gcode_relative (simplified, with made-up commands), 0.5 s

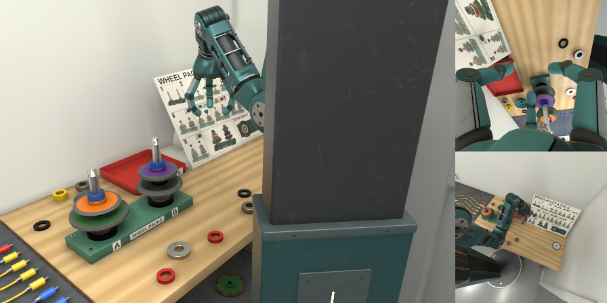R 374 171 213, -1 1 -100, -100 -4 1, 65, tips 0 -41 148, 35 20 148, -35 20 147. Base. Camera -628 198 541, 91 -6 -41, -7 -100 -1

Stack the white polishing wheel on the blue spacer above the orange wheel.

G91 G1 X77.3 Y-77.2 Z-43.5 A-0.1 B0.2 C-10.8 S64.9
